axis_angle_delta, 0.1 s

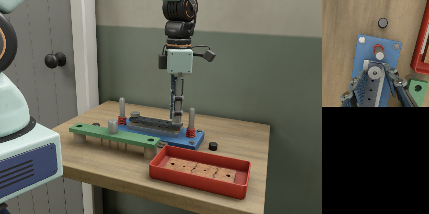R 481 -59 84, 0 -1 -100, -72 -69 0, 39. Base. Camera -134 -499 355, 74 59 -31, 63 -77 3

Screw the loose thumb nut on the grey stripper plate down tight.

position: 0.0 -0.2 0.0; rotation: 0.00 0.00 1.00 25.9
